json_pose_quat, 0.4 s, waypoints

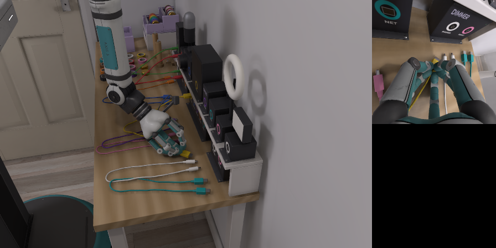R 602 -156 24, 60 -44 -67, -73 -65 -22, 11, tips 0 -14 145, 11 -4 143, 8 10 144, -6 11 144, -12 -5 144. Base. Camera 469 -896 682, 16 78 -60, 97 -22 -2
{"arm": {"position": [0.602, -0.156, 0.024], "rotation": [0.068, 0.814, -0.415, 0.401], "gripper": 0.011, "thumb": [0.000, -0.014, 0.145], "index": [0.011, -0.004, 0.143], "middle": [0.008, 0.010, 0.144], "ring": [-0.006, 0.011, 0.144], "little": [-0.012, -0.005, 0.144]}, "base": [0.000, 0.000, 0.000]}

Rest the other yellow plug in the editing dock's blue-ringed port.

{"arm": {"position": [0.602, -0.155, 0.047], "rotation": [0.065, 0.813, -0.416, 0.403], "gripper": 0.000, "thumb": [0.000, -0.012, 0.144], "index": [0.009, -0.003, 0.143], "middle": [0.005, 0.007, 0.143], "ring": [-0.005, 0.007, 0.142], "little": [-0.009, -0.002, 0.143]}}
